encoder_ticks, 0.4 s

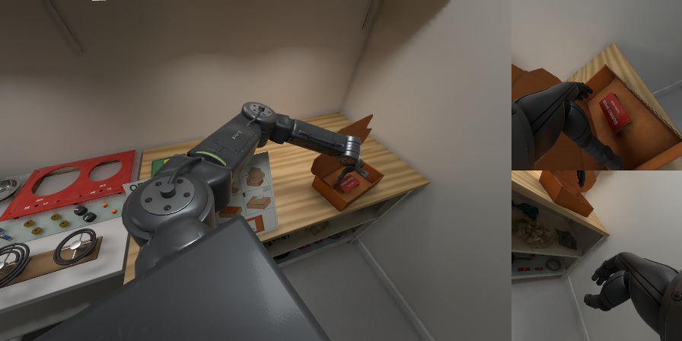R joints -16 48 -9 126 33 -45 11, 415 -236 916, 19 8 -98, 90 40 21, 26, tips 13 20 104, 17 59 105, 4 58 105, -10 59 102, -23 61 92. L joints 81 40 -101 79 53 -46 56, 654 214 972, 2 1 -100, -100 3 -2, 81, tips 13 23 96, 18 -101 97, 3 -101 98, -10 -102 95, -23 -96 80. Torso joints 822. Base. Head 55 48. Camera 99 64 1491, 38 55 -74, 82 -57 0
1861,2597,1945,3481,2425,1537,2173,26,13,20,104,17,59,105,4,58,105,-10,59,102,-23,61,92,2969,2502,904,2944,2651,1525,2688,81,13,23,96,18,-101,97,3,-101,98,-10,-102,95,-23,-96,80,822,0,0,2048,2673,2593

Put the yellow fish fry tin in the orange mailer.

1862,2596,1943,3479,2424,1537,2173,26,13,20,104,18,59,105,4,58,106,-10,59,102,-23,61,92,2985,2747,906,3364,2556,1375,2841,81,13,23,96,18,-101,96,3,-102,98,-10,-102,94,-23,-99,77,823,0,0,2048,2671,2594
